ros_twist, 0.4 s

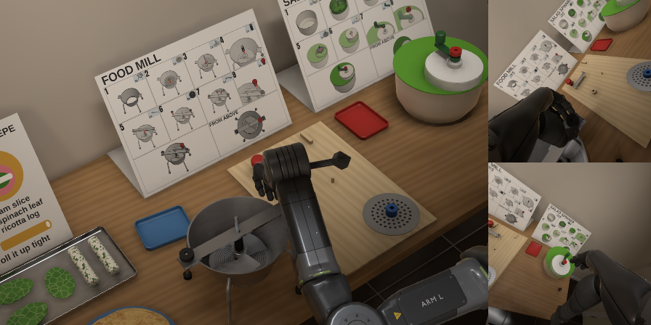R 436 -10 442, 0 0 -100, 100 0 0, 96, tips 15 -12 123, 21 106 124, 4 106 125, -13 107 122, -28 104 102. L 422 488 186, 0 1 -100, -97 26 0, 20, tips 15 -29 124, 21 -66 125, 3 -63 125, -12 -60 122, -28 -62 109. Base. Camera -567 945 1350, 67 -26 -70, -41 -91 -6

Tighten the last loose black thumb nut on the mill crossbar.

right_twist: {linear: {x: 0.001, y: 0.000, z: 0.000}, angular: {x: 0.00, y: 0.00, z: 0.00}}
right_gripper: {position: 0.096}
right_thumb: {thumb_x: 0.000, thumb_y: 0.000, thumb_z: 0.000}
right_index: {index_x: 0.000, index_y: 0.000, index_z: 0.000}
right_middle: {middle_x: 0.000, middle_y: 0.000, middle_z: 0.000}
right_ring: {ring_x: 0.000, ring_y: 0.000, ring_z: 0.000}
right_little: {little_x: 0.000, little_y: 0.000, little_z: 0.000}
left_twist: {linear: {x: 0.002, y: 0.001, z: -0.001}, angular: {x: -0.01, y: 0.00, z: -1.13}}
left_gripper: {position: 0.018}
left_thumb: {thumb_x: 0.000, thumb_y: 0.022, thumb_z: 0.005}
left_index: {index_x: 0.001, index_y: -0.017, index_z: 0.004}
left_middle: {middle_x: -0.001, middle_y: -0.007, middle_z: 0.002}
left_ring: {ring_x: 0.000, ring_y: 0.000, ring_z: 0.000}
left_little: {little_x: 0.000, little_y: 0.000, little_z: 0.000}
cmd_vel: {linear: {x: 0.000, y: 0.000}, angular: {z: 0.000}}
